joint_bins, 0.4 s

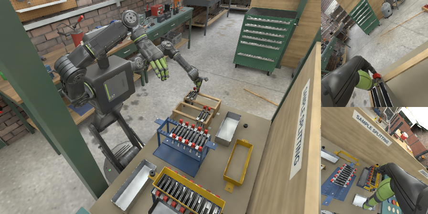R joints 143 11 -89 73 -76 98 -116, 427 9 624, 0 0 -100, 100 0 0, 96, tips 15 -12 123, 21 106 124, 4 106 125, -13 107 122, -28 104 102. L joints 25 92 -49 99 52 -79 116, 324 624 129, 0 -1 -100, 11 -99 1, 2, tips 15 -35 125, 16 -59 125, 7 -44 67, -9 -40 59, -21 -40 53. Torso joints 454. Base. Camera 892 -489 1024, -50 55 -67, 77 64 -5

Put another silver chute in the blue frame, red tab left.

128 128 128 128 128 128 128 255 128 128 128 128 128 128 128 128 128 128 128 128 128 128 128 144 151 149 142 153 102 106 0 128 128 128 128 128 128 128 128 126 128 127 127 128 127 126 128 128 128 128
